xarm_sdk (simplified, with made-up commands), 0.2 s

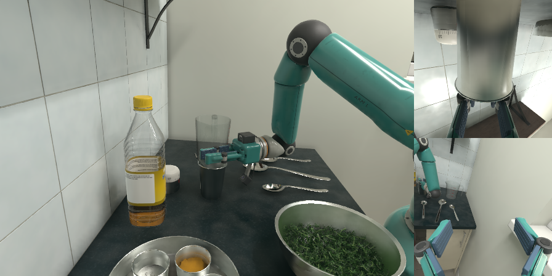R 419 -78 1173, 34 94 -7, 88 -29 37, 96. L 192 642 953, -50 87 -1, -87 -50 0, 20. Camera -408 593 1213, 94 8 -33, 10 -99 3
right.set_servo_cartesian([419.0, -78.1, 1172.6, 100.8, -68.1, 150.0])
right.set_gripper_position(850)
left.set_servo_cartesian([191.9, 642.0, 953.1, -174.9, 89.5, -55.0])
left.set_gripper_position(179)

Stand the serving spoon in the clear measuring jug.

right.set_servo_cartesian([418.9, -78.1, 1172.7, 100.8, -68.1, 150.0])
left.set_servo_cartesian([199.1, 631.9, 969.9, -189.7, 88.3, -70.5])
